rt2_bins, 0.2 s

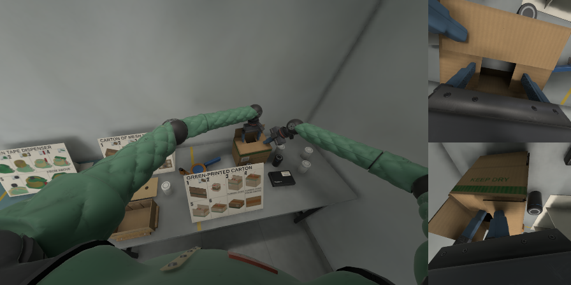R 812 -281 975, 15 55 -82, -89 -28 -35, 0. L 845 -189 961, -16 -5 -99, -28 96 0, 100. Base. Camera 145 0 1675, 67 6 -74, 9 -100 0

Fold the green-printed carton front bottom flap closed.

0 128 128 128 128 128 128 255 128 128 128 128 128 128 24 128 128 128
